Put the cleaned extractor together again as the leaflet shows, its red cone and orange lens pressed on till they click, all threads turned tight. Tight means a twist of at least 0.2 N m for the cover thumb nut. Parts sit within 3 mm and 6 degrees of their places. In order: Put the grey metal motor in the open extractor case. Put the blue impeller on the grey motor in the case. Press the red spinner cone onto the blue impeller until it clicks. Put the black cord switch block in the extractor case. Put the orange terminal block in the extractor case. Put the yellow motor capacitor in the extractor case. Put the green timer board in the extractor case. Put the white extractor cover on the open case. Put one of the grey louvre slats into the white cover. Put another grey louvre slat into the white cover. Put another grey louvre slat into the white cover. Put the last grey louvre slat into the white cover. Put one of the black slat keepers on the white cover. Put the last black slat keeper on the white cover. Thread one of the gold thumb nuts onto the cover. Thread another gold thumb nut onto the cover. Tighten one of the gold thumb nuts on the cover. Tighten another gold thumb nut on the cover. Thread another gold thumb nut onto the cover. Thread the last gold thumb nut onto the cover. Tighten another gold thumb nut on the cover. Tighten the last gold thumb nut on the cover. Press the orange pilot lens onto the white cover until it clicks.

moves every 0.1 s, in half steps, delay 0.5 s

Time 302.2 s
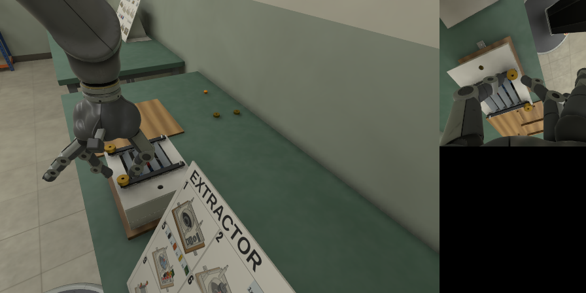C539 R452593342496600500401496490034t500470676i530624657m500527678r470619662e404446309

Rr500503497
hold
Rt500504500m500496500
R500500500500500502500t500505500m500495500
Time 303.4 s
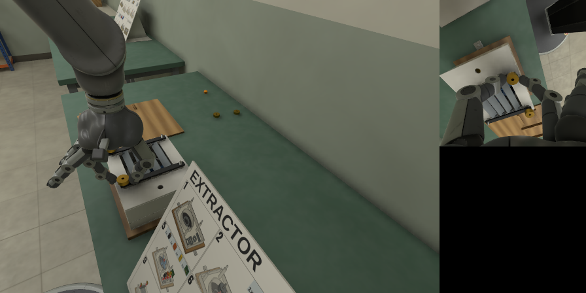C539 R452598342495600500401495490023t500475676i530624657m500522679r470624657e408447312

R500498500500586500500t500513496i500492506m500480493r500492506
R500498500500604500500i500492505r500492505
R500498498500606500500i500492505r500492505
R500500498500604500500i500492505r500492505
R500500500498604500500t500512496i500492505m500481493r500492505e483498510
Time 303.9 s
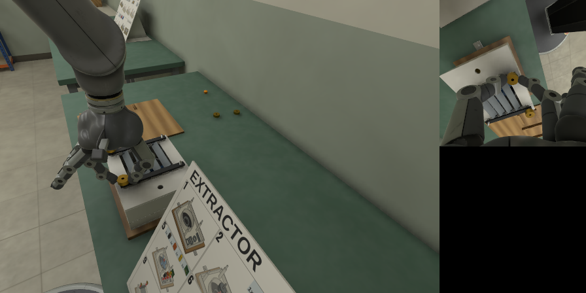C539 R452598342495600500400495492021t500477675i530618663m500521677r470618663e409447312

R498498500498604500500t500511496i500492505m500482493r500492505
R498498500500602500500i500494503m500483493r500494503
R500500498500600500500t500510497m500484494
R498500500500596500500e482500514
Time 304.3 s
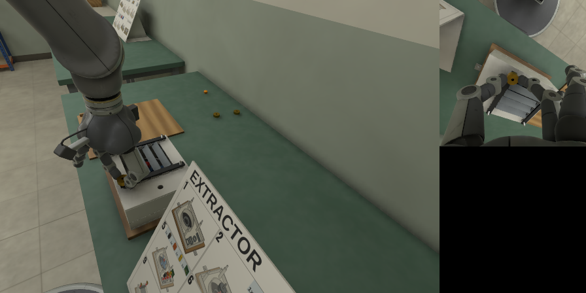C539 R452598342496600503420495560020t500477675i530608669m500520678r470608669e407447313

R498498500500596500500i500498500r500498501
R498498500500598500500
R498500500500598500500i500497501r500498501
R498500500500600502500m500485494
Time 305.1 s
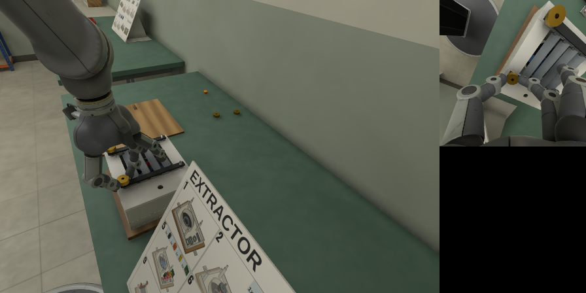C539 R452598342502600504558495581021t500477676i530596676m500521678r470597676e400447317

R500498500500606500500
R500500502500606500500e462526558
R500500502498606500500
R500498502498606500500
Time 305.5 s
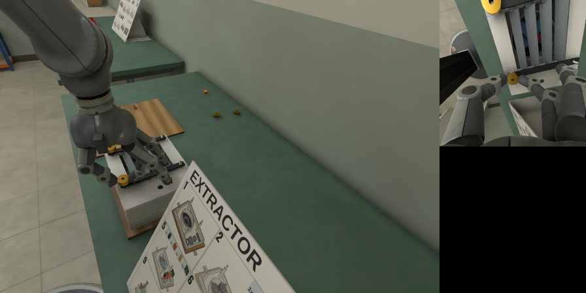C539 R452598342504600501599496516021t500477676i530594676m500521678r470595676e394448324

R500498500500606500500
R500500500500606500500
R502500500500606500500
R502498500500606500500
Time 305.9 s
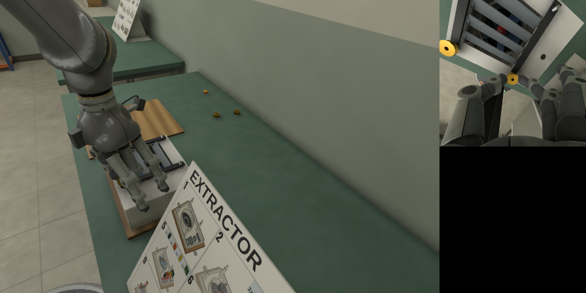C539 R452598342503600498585496447021t500477676i530594676m500521678r470595676e387453335

R500498500500606500500
R500500500500606500500
R502500500500588500500
R502498500500548500500
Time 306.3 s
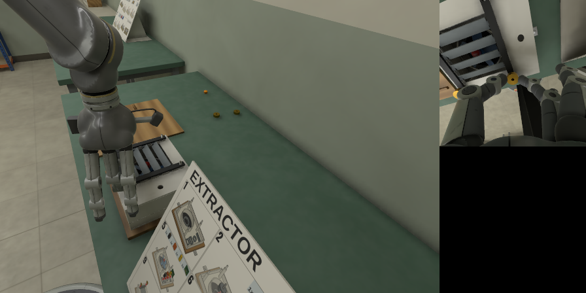C539 R452598342500600496519496402021t500477676i530594676m500521678r470595676e379462349

hold
hold
R500498500500490500500t500508497m500487495
R500496500500476500500t500503499m500494498
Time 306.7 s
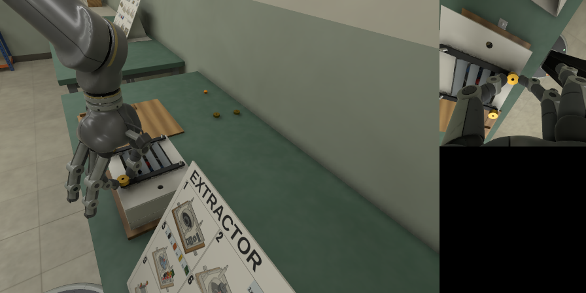C539 R452598342497600497433496426021t500477676i530594676m500521678r470595676e373475362

R500496500500442500500t500499500m500501500
R500498500500410500500t500498500m500502500
R500498500500396500500t500497500m500503500
R500498498500394500500t500496500m500503500
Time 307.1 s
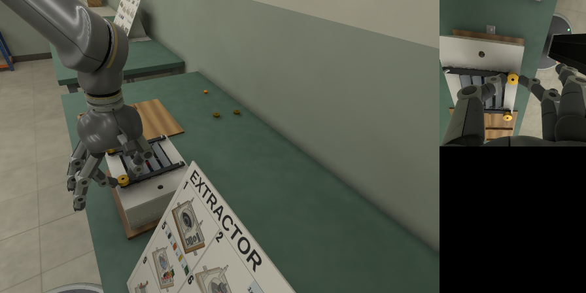C539 R452598342496600498419496442021t500477676i530594676m500521678r470595676e372479365

R498500498500394500500
R498500500500396500500i500511494m500502500r500511494
R498498500500396500500i500517491r500517491
R498498500500394500500t500499500i500517491r500517490
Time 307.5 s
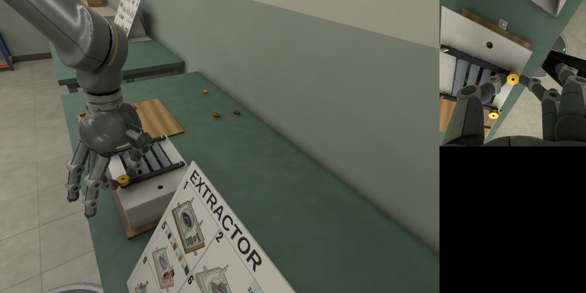C539 R452598342498600497449496414025t500475676i530594676m500523678r470595676e375472360

R500500500500396500500i500516490r500516489
R500500500502396500500i500514490r500514489
R500500498502396500500i500512491
R500500498500396500500r500507495
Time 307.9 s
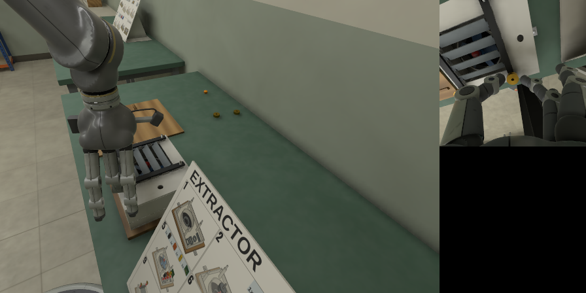C539 R452598342501600496528496404031t500472676i530596676m500526678r470596675e381460346

R498500498500396500500i500503497
R498498500500396500500r500502499
R500498500500398500500i500502498
R502500498500400500500i500505496
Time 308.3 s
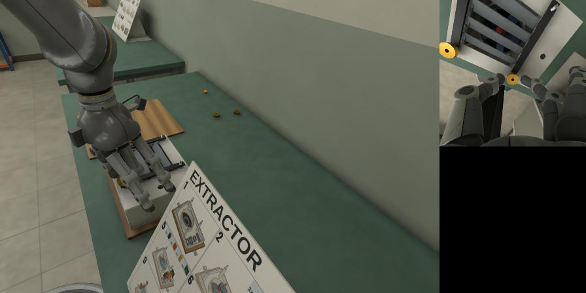C539 R452598342503600498589496454032t500471676i530617664m500527678r470617663e389451332

R502500500502402500500e518496482
R500500500502404500500i500503497
R500500498500404500500
R502500498500404500500
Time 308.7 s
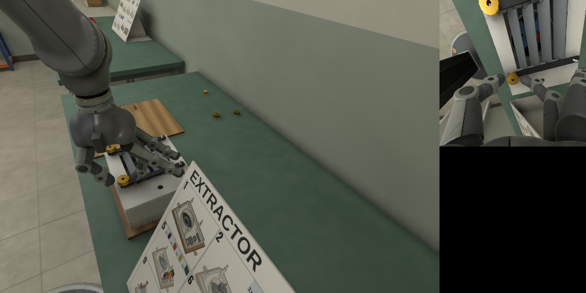C539 R452597342504600501594496533032t500471676i530622660m500527678r470625657e396448321

R502500500500404500500
R500500500500402500500
R500500500500400500500
R502500500500400500500
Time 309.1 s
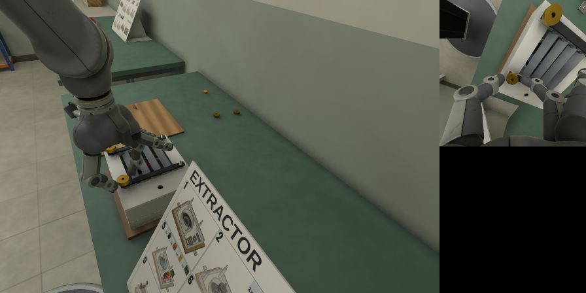C539 R452597342502600504545495589032t500471676i530625656m500527678r470623658e400447316

R502500500500400500500
R500500500500398500500e508502499
R500500500500396500500
R500502502500394500500
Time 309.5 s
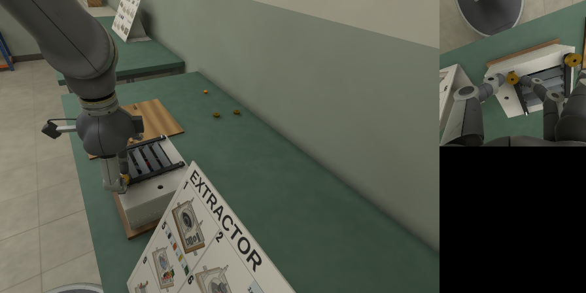C539 R452597342499600504472495596032t500471676i530625657m500527678r470623658e404447314

R500502500500412500500
R500502500500454500500
hold
hold
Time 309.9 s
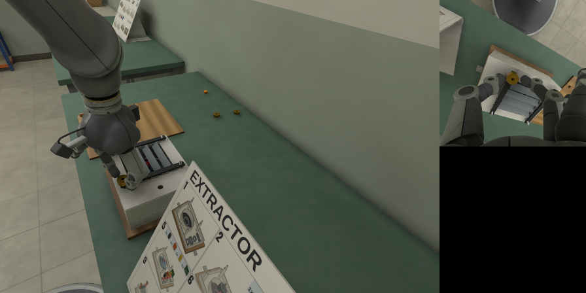C539 R452597342496600503418496557032t500471676i530625657m500527678r470623658e406447313

hold
Rt500505500m500494500
hold
Rt500505500
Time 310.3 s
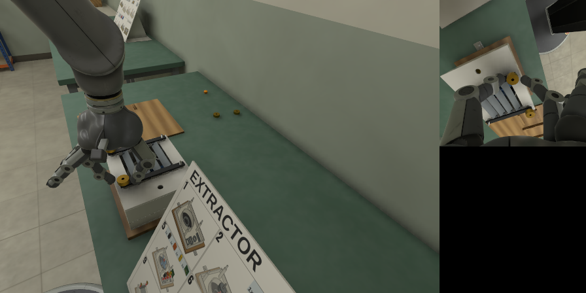C539 R452598342496600500401496490032t500471676i530625657m500527678r470623658e408447312

Rt500502500m500499500
Rt500504498i500498502m500492497r500500499
Rt500509497i500493506m500485494r500497503
R500500500500516500500t500512495m500480492r500493506
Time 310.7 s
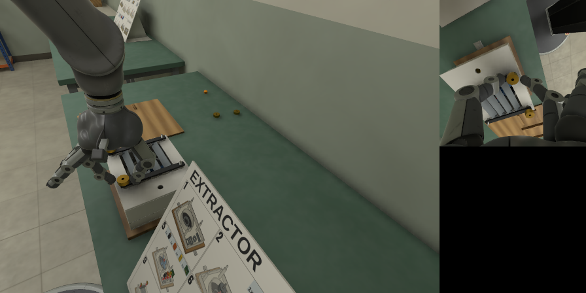C539 R452598342496600500401496490028t500473676i530625657m500524678r470623658e408447312

R500500500500558500500i500492506m500480492r500492506
R500498498500594500500t500513495i500492506m500480492r500491507
R500498498500606500500i500492506r500493505e487498509
R500498498500606500500t500512496i500492505r500493505
R500498498500604500500i500492505r500496503
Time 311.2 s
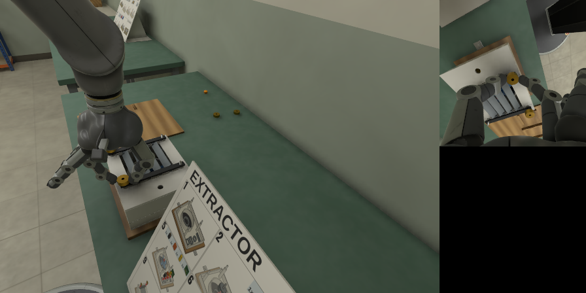C539 R452598342496600500401496490022t500476676i530623658m500521678r470621661e408447312

R500498498500602500500i500492505r500496502
R500498500500602500500i500492505r500499500
R500498500500602500500i500492505
R498498498500600500500i500493504
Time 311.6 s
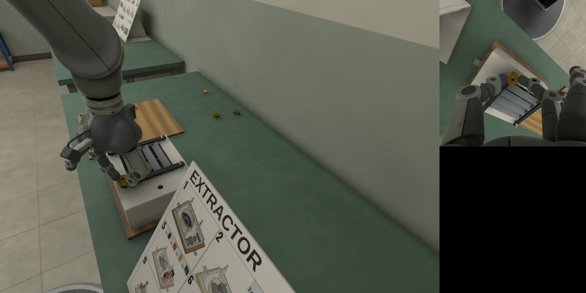C539 R452598342496600502413495548021t500476675i530613666m500521678r470612668e407447313

R498498500500598500500e480502514
R498498500500596502500
R498498500500596500500
R500498500500598500500
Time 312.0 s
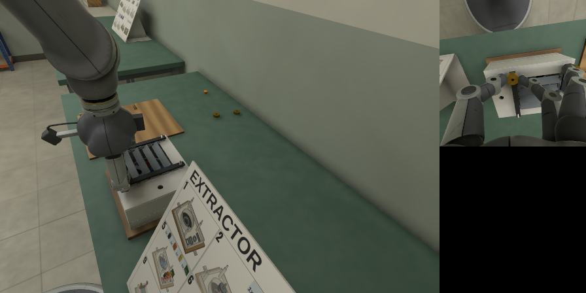C539 R452598342499600504473495596021t500477675i530604672m500521678r470604673e404447315

R498498502500600500500
R498498502500602500500e473508533
R500498500500606500500
R500498502498608500500
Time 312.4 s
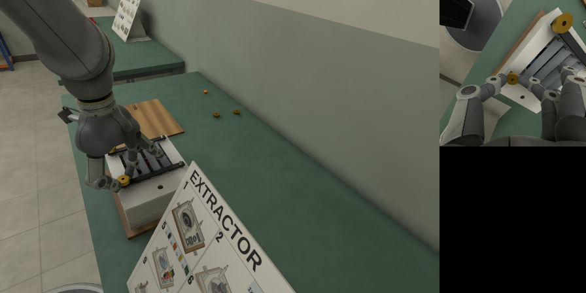C539 R452598342501600504539495592021t500476675i530598675m500521678r470602674e401447317

R500498502498606502500
R500498502500606500500
R500498500500606500500e460528556
R500498500500606500500
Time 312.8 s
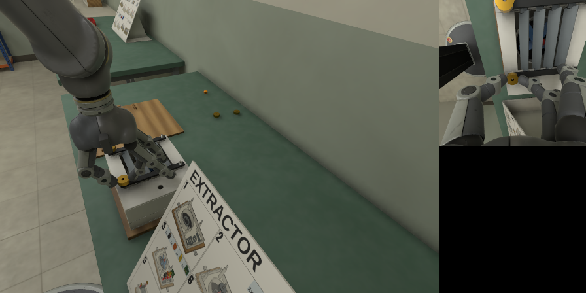C539 R452598342504600502595496531021t500476675i530597676m500521678r470602674e396448323

R500498502500606500500
R500498502500606500500
R500498500500606500500
R500498500498606500500
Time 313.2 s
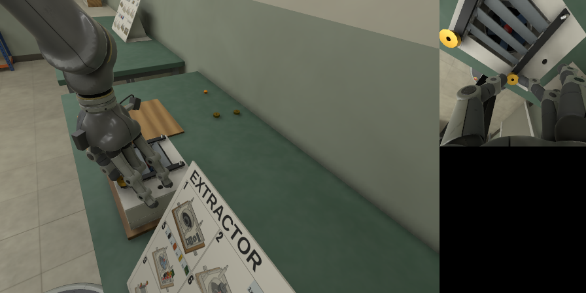C539 R452598342503600498587496451021t500476675i530597676m500521678r470602674e389452333

R502498500498606500500
R502498500500606500500
R502498500500606500500
R502498500500578500500
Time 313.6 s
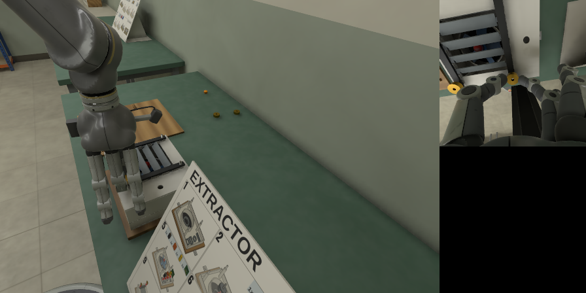C539 R452598342500600496523496403021t500477675i530597676m500521678r470602674e381460347

R500498500500534500500
hold
R502498498
Rm500481493r500506497
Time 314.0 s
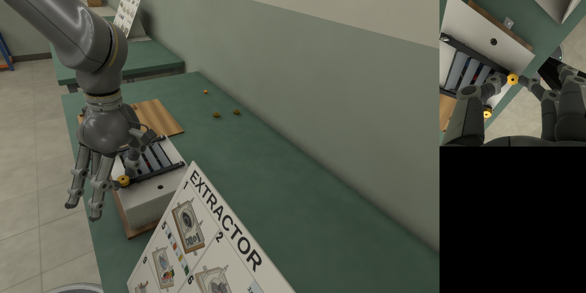C539 R452598342498600496453495412021t500477675i530597676m500521678r470602674e374473361

R500496500500494500500t500505498m500491497r500503498
R500496500500486500500t500499500m500500501r500499500
R500496500500460500500t500498500m500501500r500496502
R500496500500422500500t500497500m500502499r500495503
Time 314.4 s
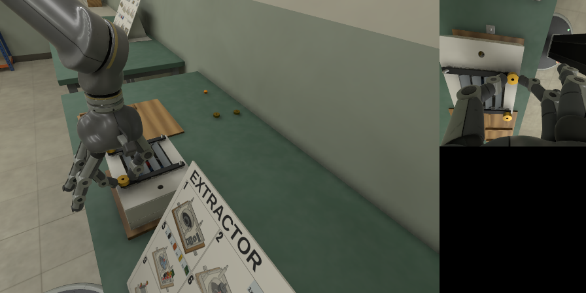C539 R452598342496600498419496442021t500477675i530597676m500521678r470602674e372479366

R500498498500400500500t500496500m500503499r500497502
R500500498500396500500i500503498m500503499r500500501
R498500500500396500500i500509495m500503500r500508495
R498500502502394500500i500516490r500517489
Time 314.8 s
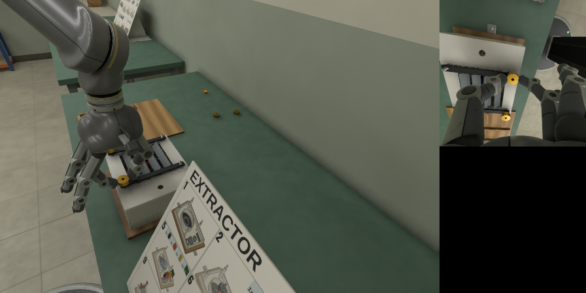C539 R452598342496600497422495438022t500476675i530597676m500522678r470604673e373478365

R498500500502394500500t500499500i500516490r500513491
R498500498500396500500i500516489r500517487
R498500500500396500500i500513490
R500498500500396500500r500508493
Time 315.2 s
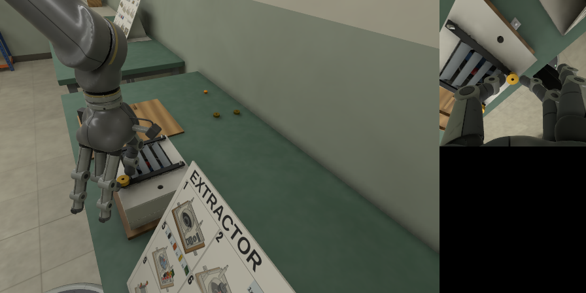C539 R453598342499600496479496402029t500473675i530598675m500525678r470600675e377467355

R500498500500396500500i500505496r500506495
R500500500502396500500
R500500498502396500500
R500500498500396500500r500505496
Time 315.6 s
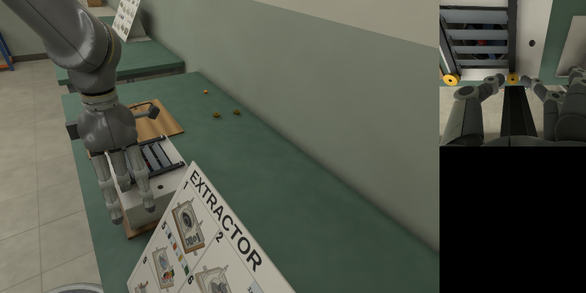C539 R452598342502600497557496418032t500471676i530615665m500526678r470613667e384456341

R500500498500396500500r500505496
R500498500500398500500r500505496e519494472
R500498500502400500500r500504496
R500500500502400500500r500503497
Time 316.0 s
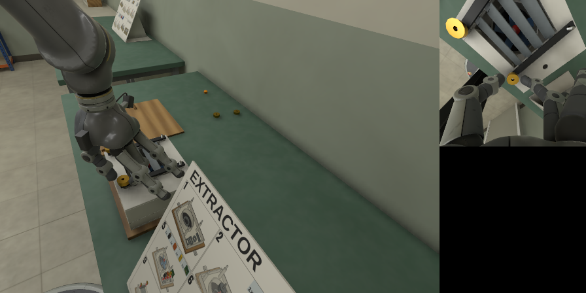C539 R452598342504600500599496485032t500471676i530624657m500526678r470617664e392450328

R502500498500400500500
R502500498500402500500
R500500498500402500500
R500500500500400500500
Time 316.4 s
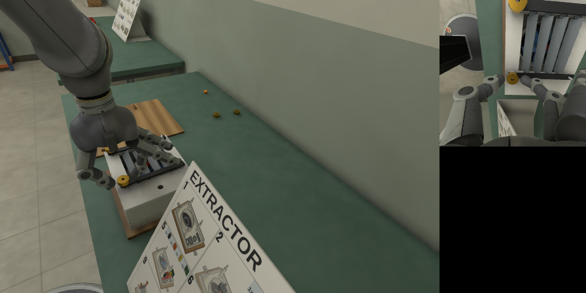C539 R452598342503600502579496561032t500471676i530624657m500526678r470622660e398447319

R502500500502398500500e512500497
R502500500502398500500
R500500500500396500500
R500500500500394500500
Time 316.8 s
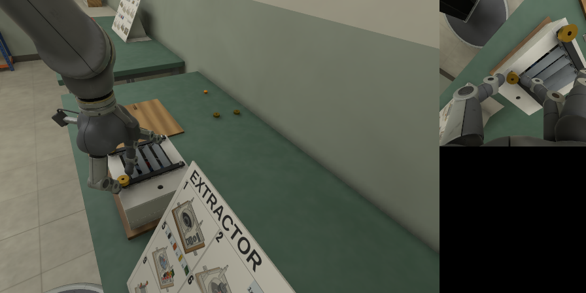C539 R452598342500600504515496599032t500471676i530624657m500526678r470624657e402447315

R500500502500394500500
R500502502500396500500
R500504500500408500500
R502502500500450500500
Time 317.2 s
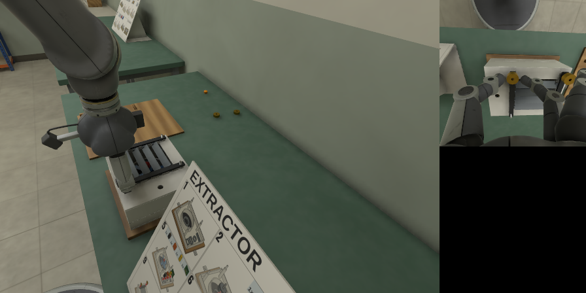C539 R452598342497600504449495586032t500471676i530624657m500526678r470624657e405447314

R502500500500486500500
hold
hold
Rt500504500m500496500
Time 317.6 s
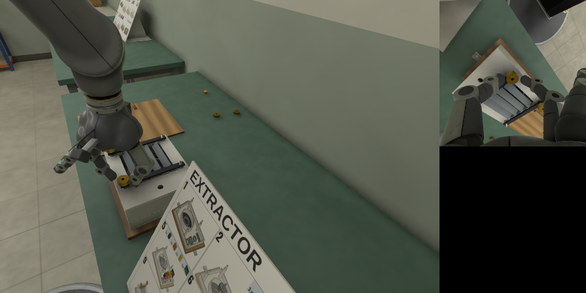C539 R452598342495600501401495512032t500471676i530624657m500526678r470624657e408447312

hold
Rt500504500
Rt500504500m500496500
Rt500504500m500500501
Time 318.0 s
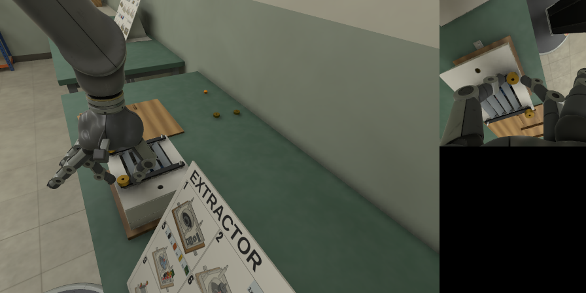C539 R452598342495600499401495489032t500471676i530624657m500526678r470624657e409447312

Rt500502500m500496499r500499501
Rt500506498i500496503m500488496r500494505
Rt500511496i500493506m500480492r500493506
R498500500500514500500t500512495i500493506m500480492r500492506
R500500500500554500500t500513495i500492506m500480492r500492506
R500500500500592500500i500492506r500492506
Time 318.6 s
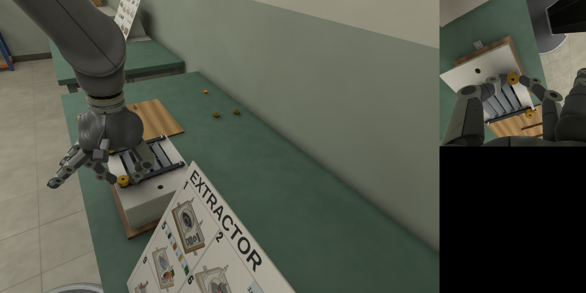C539 R453598342495600500401495489024t500476676i530624657m500523678r470624657e409447312

R500498498500606500500i500492506r500492505e485498509
R500498498500606500500i500492505r500492505
R498500500500604500500i500492505r500492505
R498498500500602500500i500493504r500492505
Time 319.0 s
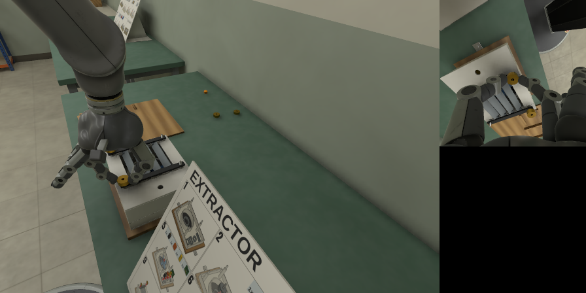C539 R452598342495600500400495499021t500477675i530618663m500521677r470617663e409447312

R498498500500602500500i500493504r500492505
R498500500500600502500i500494503r500492504
R498498500500598502500
R498498500498598500500i500496502m500481493e478502516
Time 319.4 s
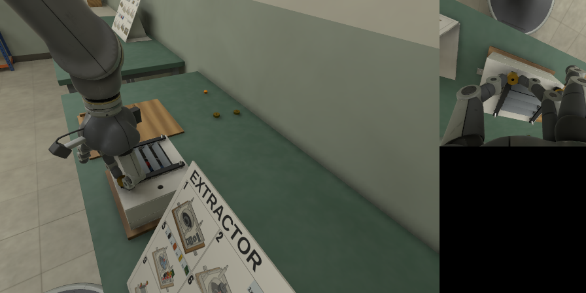C539 R452598342497600504430495571021t500477675i530608670m500521677r470607669e406447314

R498498500498598500500i500496502r500497501
R498498502500596500500
R500498500500598500500
R500498502500600500500
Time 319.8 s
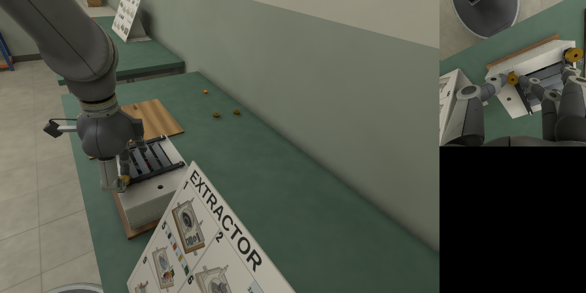C539 R452598342499600505500495600021t500477675i530600674m500521677r470598675e404447315

R498500502500602500500e475508534
R500498502500606500500
R500498502500606500500
R500500502500606500500
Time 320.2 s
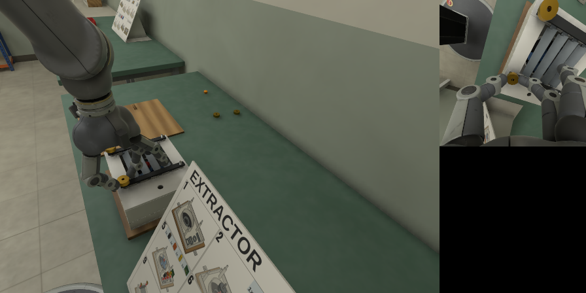C539 R452598342502600504561496579021t500477675i530597676m500521677r470595676e400447318

R500498502500608502500e462524557
R500498502498606502500
R500500502498606500500
R500500500500606500500
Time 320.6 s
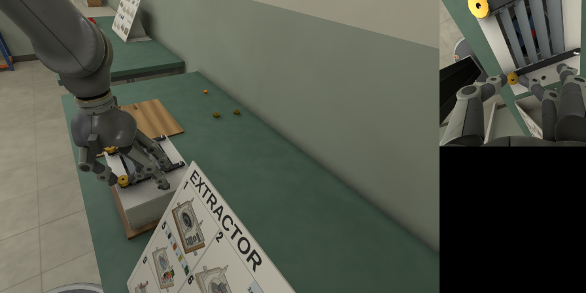C539 R452598342504600501599496512021t500477675i530596676m500521677r470594676e394449325

R502498500500606500500
R502498500500606500500
R500500500498606500500
R500500500500606500500
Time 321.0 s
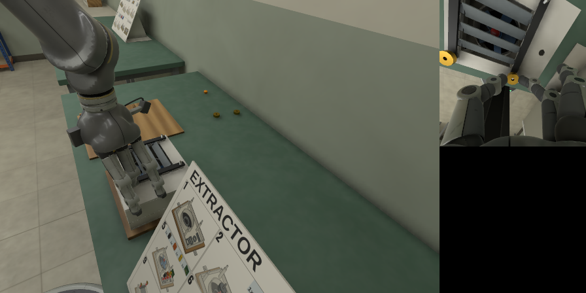C539 R452598342502600497569496428021t500477675i530596676m500521678r470594676e387454337

R502498498500606500500
R502498498500606500500
R502500498500582500500
R500498500500538500500
